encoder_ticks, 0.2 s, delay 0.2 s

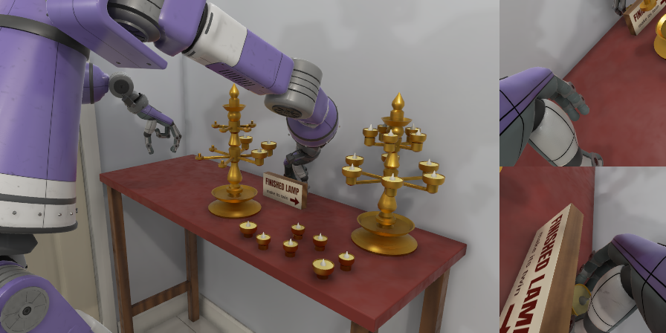R joints 82 30 -88 46 112 -26 -70, 648 -194 29, 27 -12 -96, 52 85 4, 40, tips 15 19 124, 24 73 125, 6 74 125, -10 40 66. L joints 61 55 -55 103 57 -50 7, 505 201 123, 0 1 -100, -83 56 0, 52, tips 15 -13 124, 24 -80 125, 6 -81 126, -10 -40 66. Torso joints 464. Base. Camera -406 -649 431, 82 49 -29, 51 -86 1
2986,2385,1043,2571,3324,1755,1249,40,15,19,124,24,73,125,6,74,125,-10,40,66,2744,2679,1419,3222,2700,1481,2133,52,15,-13,124,24,-80,125,6,-81,126,-10,-40,66,464,0,0,2048

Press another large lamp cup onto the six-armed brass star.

2986,2385,1044,2571,3325,1755,1248,23,15,26,123,24,68,125,6,68,125,-10,40,65,2744,2679,1419,3222,2700,1481,2133,52,15,-13,124,24,-81,125,6,-81,125,-10,-40,66,464,0,0,2048
